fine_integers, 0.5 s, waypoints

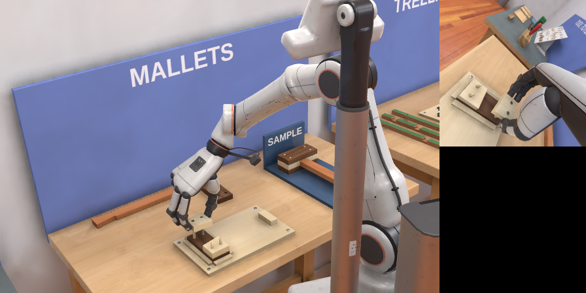R 467 344 93, 15 5 -99, -36 93 -1, 50, tips 21 30 176, 33 101 178, 9 101 178, -14 61 79, -31 59 72. Base. Camera -842 553 973, 87 -19 -45, -24 -97 -6
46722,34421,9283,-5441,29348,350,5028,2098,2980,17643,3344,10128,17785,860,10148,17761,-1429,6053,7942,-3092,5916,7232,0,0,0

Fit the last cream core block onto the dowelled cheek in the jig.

46747,34407,7972,-5435,29299,272,3545,2298,5371,17140,3215,8877,17515,821,9014,17445,-1488,6063,7947,-3011,5889,7299,0,9,0
